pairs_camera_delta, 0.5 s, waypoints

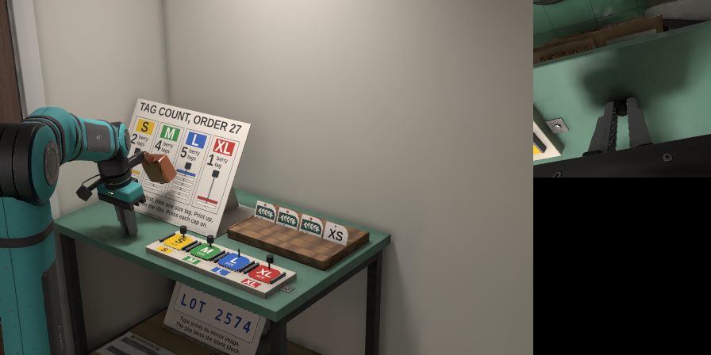R -319 116 1827, 12 87 48, -78 -22 59, 14. Camera 786, -2 -93 -37

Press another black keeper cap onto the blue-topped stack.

position x=+27 y=-20 z=-28 rotation rx=+0.1 ry=+0.0 rz=+0.0 grip=-7
